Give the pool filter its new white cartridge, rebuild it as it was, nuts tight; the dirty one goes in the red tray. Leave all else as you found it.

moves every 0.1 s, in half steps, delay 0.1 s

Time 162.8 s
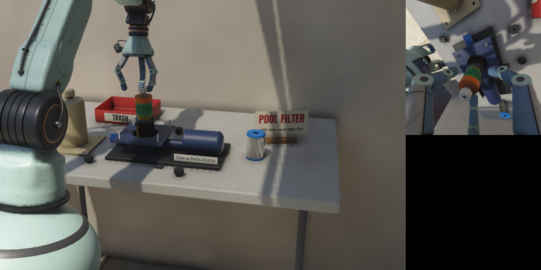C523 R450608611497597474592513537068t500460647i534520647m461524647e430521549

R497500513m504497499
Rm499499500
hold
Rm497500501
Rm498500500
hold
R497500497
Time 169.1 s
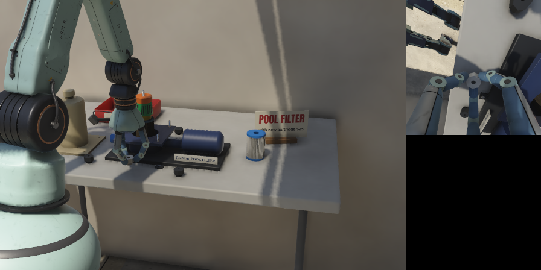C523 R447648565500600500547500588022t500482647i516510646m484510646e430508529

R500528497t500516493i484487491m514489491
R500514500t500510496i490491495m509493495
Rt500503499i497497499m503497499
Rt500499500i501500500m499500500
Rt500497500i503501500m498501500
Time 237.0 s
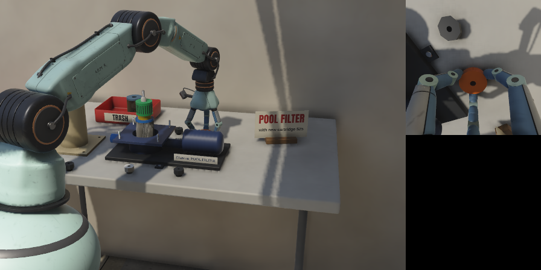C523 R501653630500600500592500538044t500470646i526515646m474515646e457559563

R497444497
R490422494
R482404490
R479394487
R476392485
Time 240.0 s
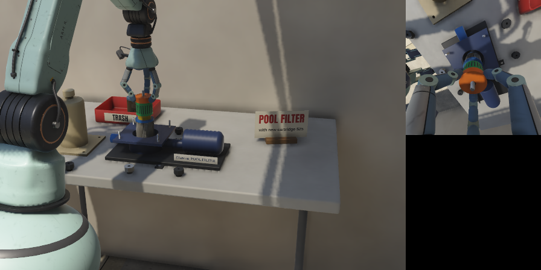C523 R455613602500600500592500538044t500470646i526515646m474515646e429509532

Rt500497500i503501500m497501500
Rt500495500i504502500m496502500
Rt500492500i507504500m493504500
Rt500494500
Rm497502500
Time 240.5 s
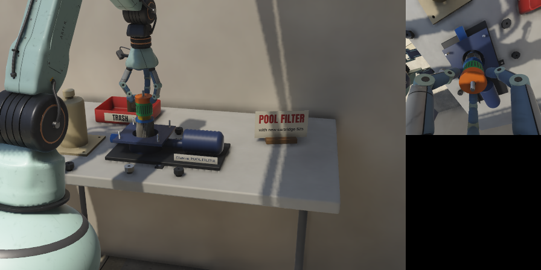C523 R455613602500600500592500538058t500462646i532518646m468518646e429509532

R500494500
R500484500
R500470500
R500452500
R498444493500494500500t500510500i491495500m509495500
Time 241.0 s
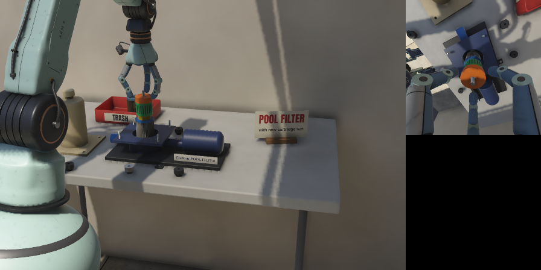C523 R455608602500600500592500538063t500460646i534519646m466519646e428508530

R495444475500482500500t500511500i490495500m510495500
R490462451500474500500t500502500i499500500m501500500
R484496427500472500500t500504499i494497498m506496498
R482532418499472502500t500501500i499499500m502499500
R485560426499472502500t500507499i492495498m509495498
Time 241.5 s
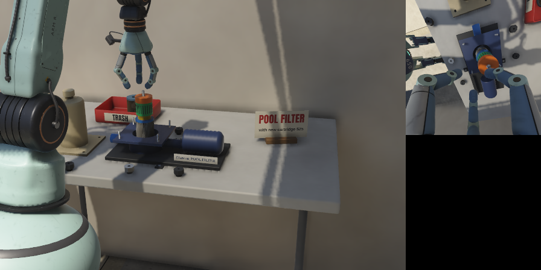C523 R453601590500600501583499555045t500469646i527515645m474515646e424502519

R487578438500472500500t500510497i488493496m512493496
R488588447500472500500t500501501i500500501m499500501
R490588451500472500500t500500501i500500501m500500501
R491590455498472499500t500496502i506503503m494504503
R492592458498472499500
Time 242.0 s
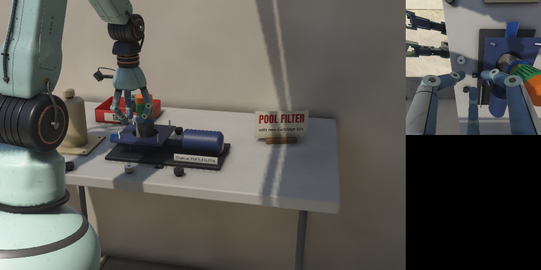C523 R449623574500600500566500576034t500474646i521512645m479512645e424501516

R490594460500472500500m497502501
R491582465500474500500
R494562473500480500500
R498538485500488500500
R498516493
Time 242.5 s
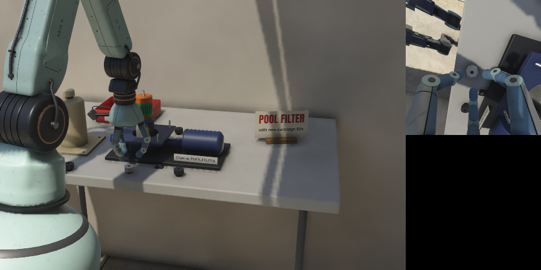C523 R447643566500600500548500588039t500473646i524514646m476514647e429506526

hold
R500500500
hold
hold
R500512500
R500526500t500504500i496498500m504497500
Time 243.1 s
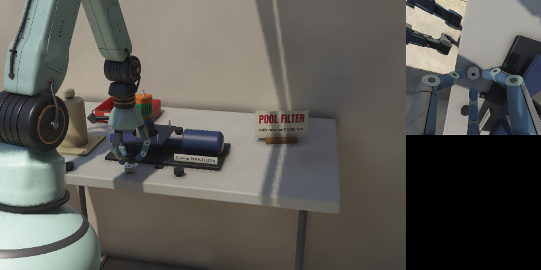C523 R447646565500600500546500589039t500473646i524514646m476514647e429507527

R500532500
R500530500t500504500i496498500m504497500
R500520500t500504500i496498500m505497500
R500510500t500504500i496498500
R500504500t500504500i496498500m505498500
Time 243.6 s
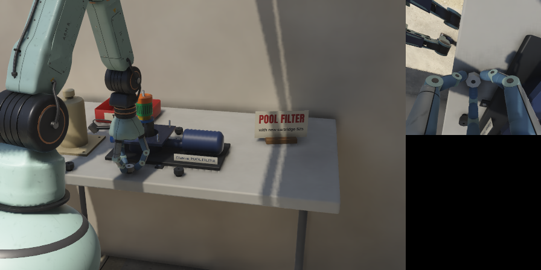C523 R447652565500600500546500589028t500478646i519511647m482510647e432511533

Rt500499500i498499500m501500500
Rt500505498i493496497m508495496
Rt500511495i485492492m515491491
Rt500516492i480489488m520488487
Rm519489489
Ri482489490
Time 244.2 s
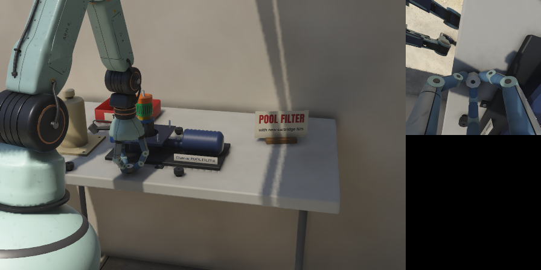C523 R447653565500600500546500589022t500480646i517510646m484509646e432511534

R500494500
R500488500
R500478500
R502468501
R502450507500504500500
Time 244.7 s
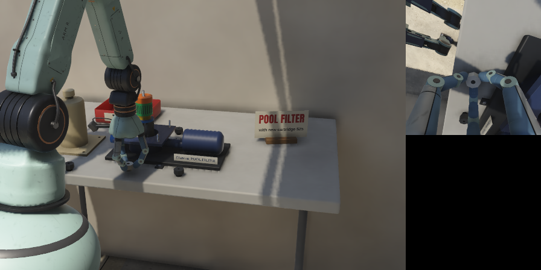C523 R447650565500600500546500589022t500481646i516510646m485509646e431509531

R502432515500510500500
R506420527500514500500
R508414536500514500500
R508412542500514500500m517488490
R510414543499514502500
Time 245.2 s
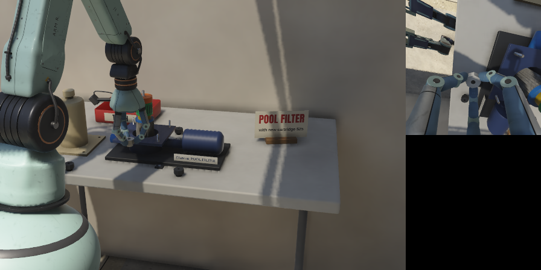C523 R448634569500600500553500585022t500481646i516510646m485509646e425503519

R510416549499514502500
R512420553500516500500
R514428560500516500500i483488490
R514432568500514500500
R515442577500514500500
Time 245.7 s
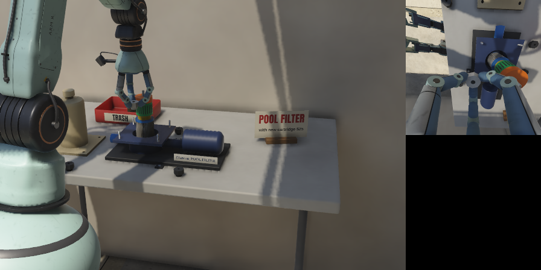C523 R451611582500600500564500577022t500481646i516510646m484509646e423501516

R517452578500514500500
R514466563500510500500
R510478543500508500500
R504488522
hold
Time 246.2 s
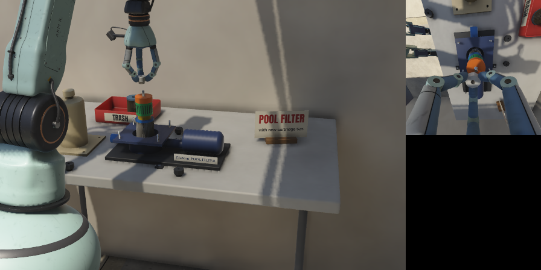C523 R455597601500600499573501568022t500480646i516509646m484509646e427505526

R500500500503500500500
hold
hold
hold
R503520500
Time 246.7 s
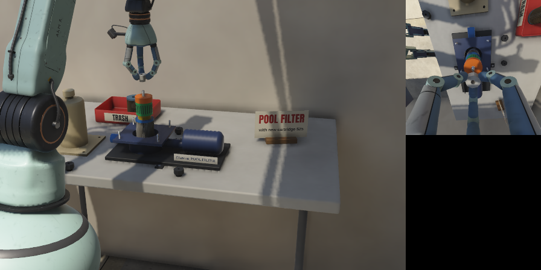C523 R455596602500600500574500568022t500480646i516509646m484509646e427505526

R503538500499500502500
R503534500
R500518500t500515493i484487490m517488490
R500510500
R500508500
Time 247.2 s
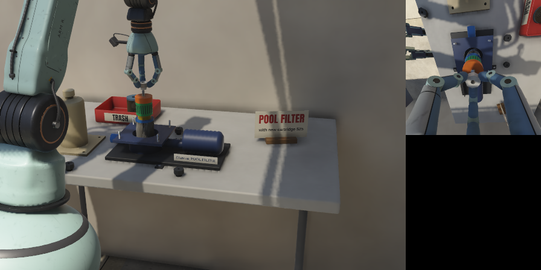C523 R456603602499600500574501568022t500480646i516509646m484509646e428507528

R500508500
R500506500
R500504500
hold
hold
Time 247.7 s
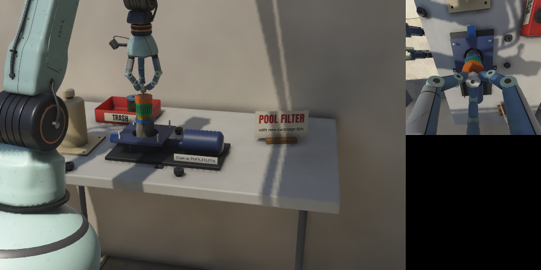C523 R456605602499600500574501568022t500480646i517509646m485509646e428507529

hold
R500504500m516487491
R500510500500502500500
R500510500500512500500
R500508500500522500500
R498504499500530500500
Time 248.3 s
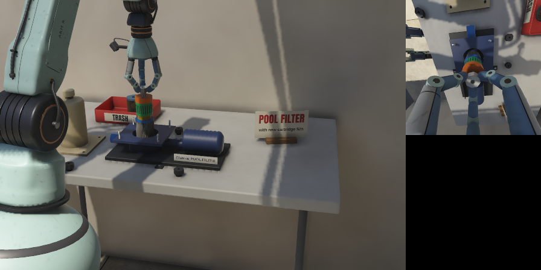C523 R456606602499600500576501565022t500480646i517509646m484508646e428507529

R500502500500536500500
R500502500500538500500
R500502500500536500500
R500502500500536500500
R500502500500538500500
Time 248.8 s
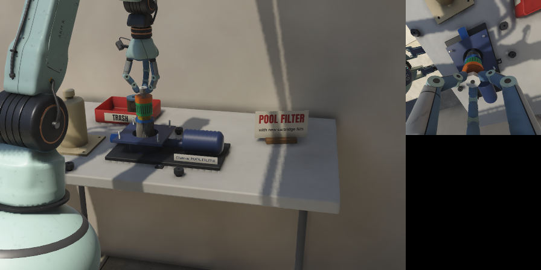C523 R456606602499600500593501538022t500480646i517508646m485508646e428507529

R500502500500538500500
R500502500500536500500
R500502500500522500500t500516492i483489490m515487489
hold
hold
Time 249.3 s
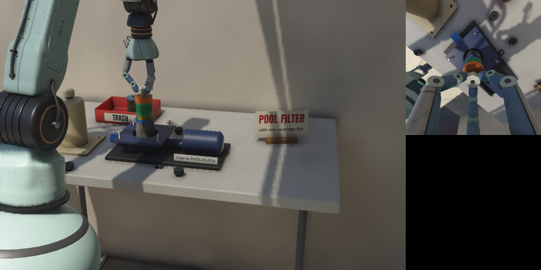C523 R456606602499600500600501508022t500480646i517508646m485508646e428507529

R499500502t500512494i487492493m511490493
Rt500504498i496497498m504496498
R500498500t500499500i501500500m499500500
R500498500497498500500t500497500i503501500m498501500
R499498502490488502500t500495500i504502500m496502500
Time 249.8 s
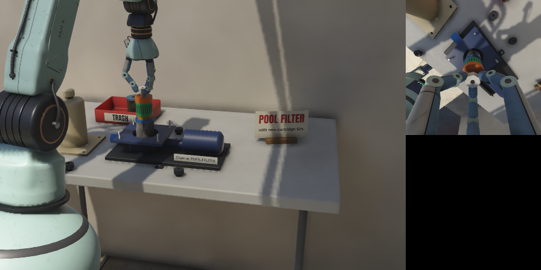C523 R456606602499600500600501508023t500479646i517509646m484508646e428507529

R499500504483478504500t500483500i515509500m483510500
R499500504479474506500t500484500i517510500m483511500
R499500504476472506500t500489500i512508500m487508500
R499500504476472506500i505504500
R499500507479474506500
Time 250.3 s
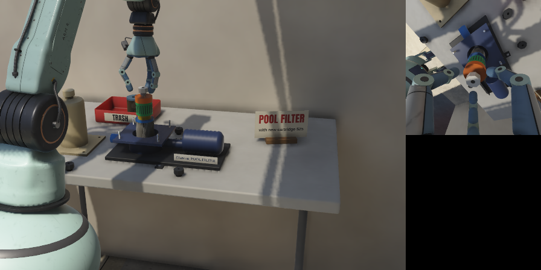C523 R455606602497599487597506524058t500462646i532517646m469518646e430512537

R497504513489484504500
R494506522
R495506524
R493508526
R493508526
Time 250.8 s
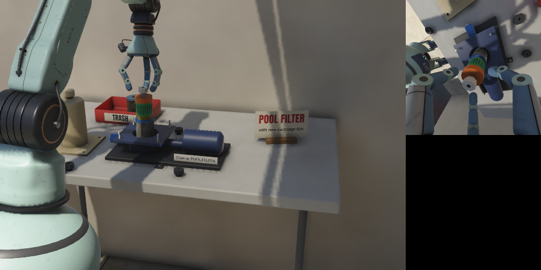C523 R454607606497597475592513537063t500461646i534520646m465520646e431518544

R495506524
R495504514500500500500
R499502504
hold
hold
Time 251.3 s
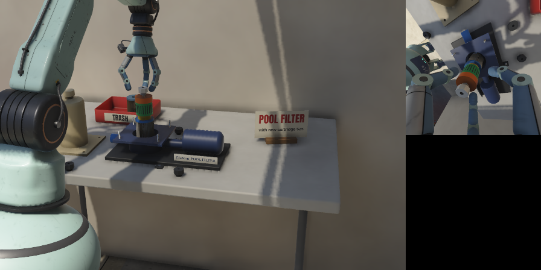C523 R453608611497597475592513537063t500461646i534520646m465520646e431521548

hold
R491500486
R483500471
R480498469
R477498475
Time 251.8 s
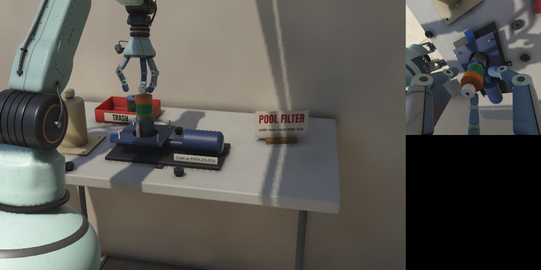C523 R451608607497597475592513537065t500461646i534520646m466524646e430519546

R472500486m501495500
R469500496m503493500
R471500509m505491499
R474500520m508491499
R486500528m510493499
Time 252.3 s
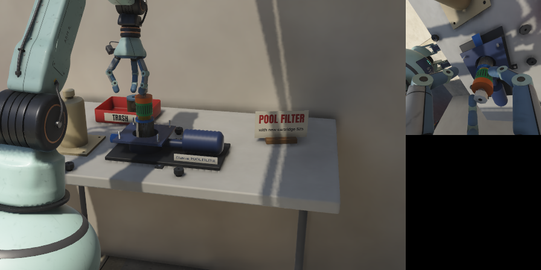C523 R445608605497597475592513537068t500461646i534520646m458522647e428516543

R496502531m511496499
R508502531m509498499
R519504524m507503499
R528504514m504506500
R531502504m501509501
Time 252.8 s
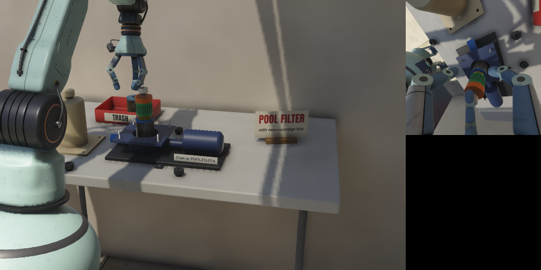C523 R445608612497597474592513536058t500461646i534520646m470508644e428520548

R531504492m497511502
R526504483m493513503
R517504472m489512503
R505502467m488509503
R492500469m489507502
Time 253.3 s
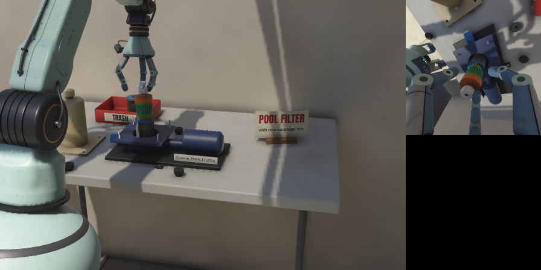C523 R451608610497597475592513537060t500461646i534520646m474522645e430520547

R481500476m491502501
R475500486m494498500
R472500499m498495500
R472500510m501494500
R476500519m505491500
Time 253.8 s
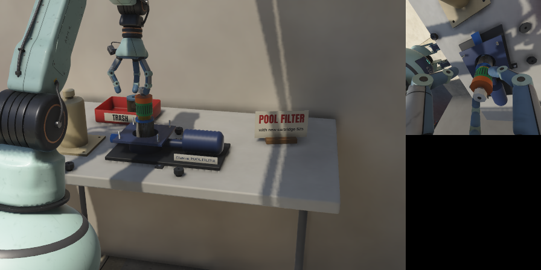C523 R446608605497597475592513537072t500461646i534520646m456531647e428516543

R486500528m509488499
R495500533m514489499
R508500533m518491498
R520502528500498500500m519496498
R530504518m514503499
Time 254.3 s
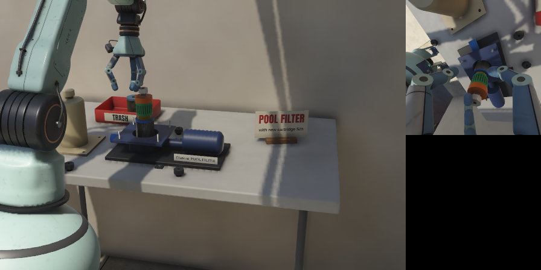C523 R444608611497597474592513536063t500461646i534520646m462509645e428519547

R533504505m507507501
R529504491m502510502
R524504481m497512503
R515504473m492514504
R506504468m486513504
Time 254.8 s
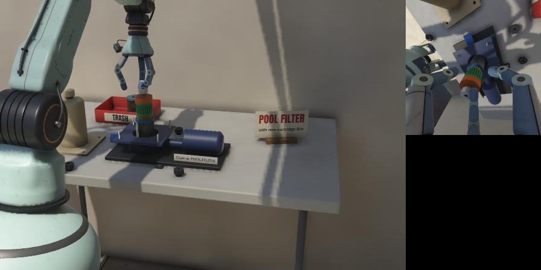C523 R450608611497597474592513537053t500461646i534520646m480513643e430521548

R494502468m485511503
R484502473m481504503
R473502485m484496503
R469500496m490492501
R472500508m497490500
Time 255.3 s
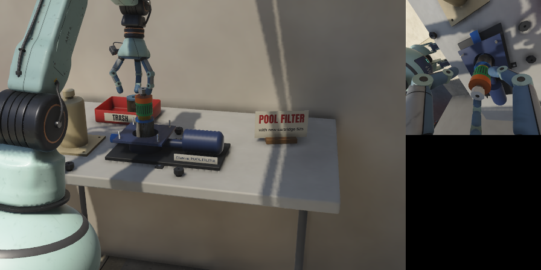C523 R447608605497597475592513537071t500461646i534520646m459532647e429516543

R479500518m504491500
R488500526m508490499
R496500531m512492499
R509500532m515493499
R519502530m519499499
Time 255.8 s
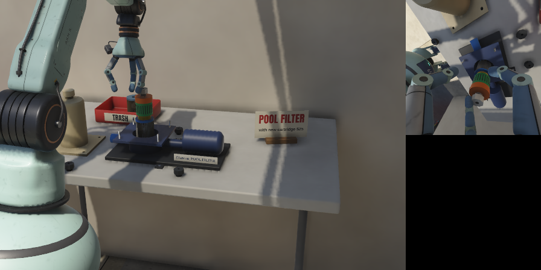C523 R443608609496597474592513536070t500461646i534520646m452514647e428518546

R528502519m516506499
R533504505m510510500
R530504489m503511501
R526504480m497511502
R515504473m492509503
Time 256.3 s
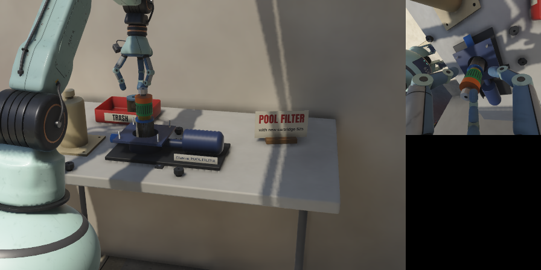C523 R449608612497597474592513536055t500461646i534520646m477514644e430521549

R504502469m489507503
R491500471m487504503
R481500476m485499503
R473502485m489494502
R470500495m495491501
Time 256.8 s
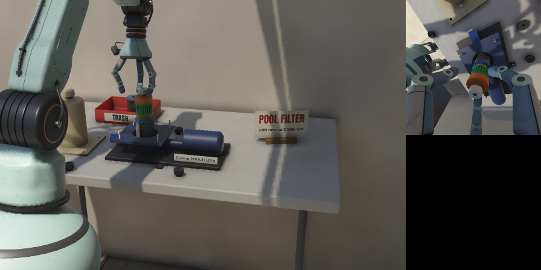C523 R449608605497597475592513537069t500461646i534520646m463531647e429517544

R471500496m500490500
R477500493m504490499
R487500494m506493499
Rm505498499
hold
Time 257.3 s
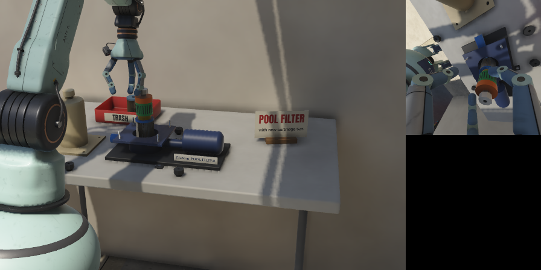C523 R443609603497597475592513537065t500461646i534520646m462519647e427515542

Rm502501500
hold
hold
R500502518
R501502535
R502502537
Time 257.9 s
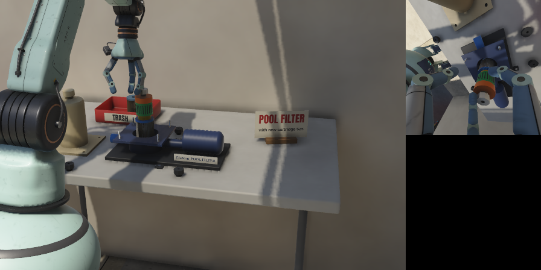C523 R443609606497597474592513537065t500461646i534520646m463518647e427516543

R506502532m504502499
R517502526
R527502518m502507500
R532504506m500510501
R532504496m497512502
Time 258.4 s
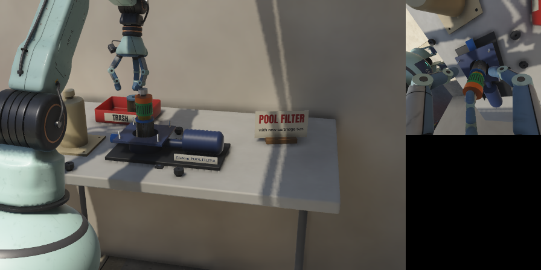C523 R445608612497597474592513536059t500461646i534520646m468510644e428521549

R527504484m494514503
R521504476m491511503
R509502471m492507502
R499500470m495505501
R490500475m500498500
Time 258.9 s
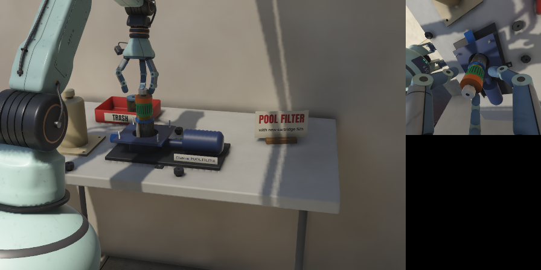C523 R451609608497597474592513537067t500461646i534520646m465528647e430520547

R482500481m501493499
R474500490m503494499
R470498498m502491499
R473498498m506491499
R480500493m508490498
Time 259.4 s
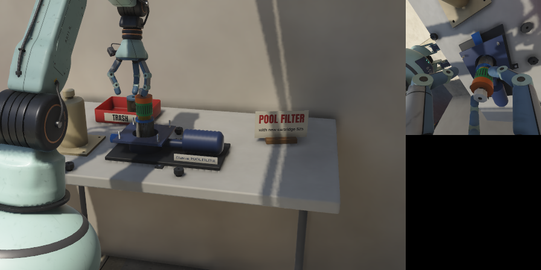C523 R446609604497597474592513537069t500461646i534520646m460526647e428516543

R506500487m508492498
R533498484500498500500m502498500
R536498489507488501500m499502501
R522498496514476502500
R516496500517472502500
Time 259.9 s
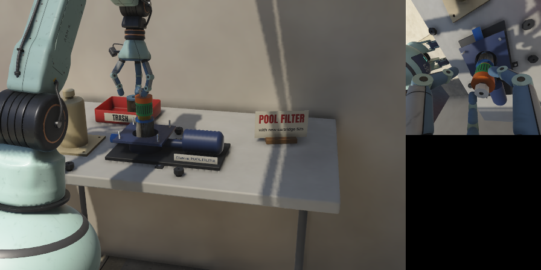C523 R449609601497597476591512541062t500461646i534520646m467518646e429514540

R516494500517470502500t500504500i496498500m504498500
R516496500517470502500
R516496500517472502500t500504500m504498500
R516494500518472500500t500504500i496498500m504498500
R514496499517474502500t500504500m504498500
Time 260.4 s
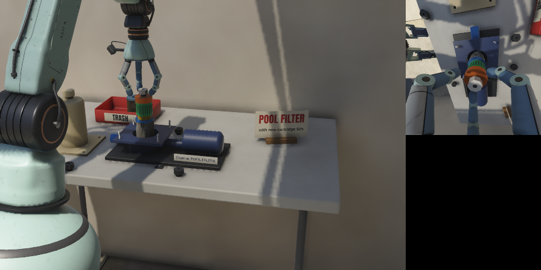C523 R454608602500600494574504567054t500465646i531518646m470517646e428509533

R508496499510482501500t500504500i497498500m504498500
R504500501t500504500i497498500m504498500
Rt500504500i497498500m504498500
Rt500504500i497498500m504498500
Rt500504500i497498500m504498500
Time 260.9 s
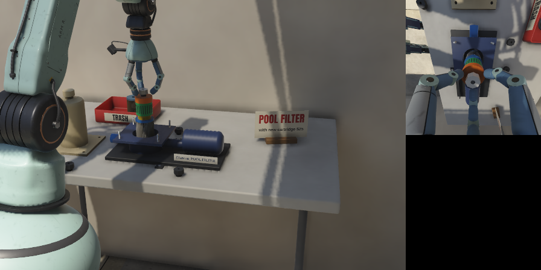C523 R455608602500600500566500575042t500471646i526515646m476514646e428508529

Rt500504500i497498500m504498500
Rt500504500i497498500m504498500
Rt500504500i497498500m504498500
Rt500504500i497498500m504498500
Rt500504500i497498500m504497500
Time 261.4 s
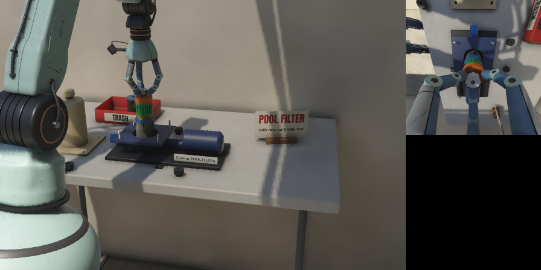C523 R455608602500600500567500575031t500477646i522513646m481511647e428508529

Rt500504501i501501501m500499500
Rt500503498i495498498m506496497
Rt500510495i487493494m515491492
Rt500516491i479488488m522487486
R499500502500502500500t500516492m522487486
R499500502500514500500i483490490
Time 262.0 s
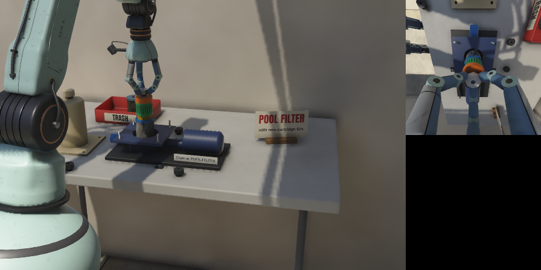C523 R455608602500600500567500575023t500480646i517510645m484510646e428508529

R500498500500526500500t500517492i482490490m521486486
R500498500500534500500t500519490i480488487m524484483
R499500502500536500500t500518491i481489489m522485485
R499500502500546500500t500515492i484490491m519486487
R499498502500560500500t500517491i483490490m521485486
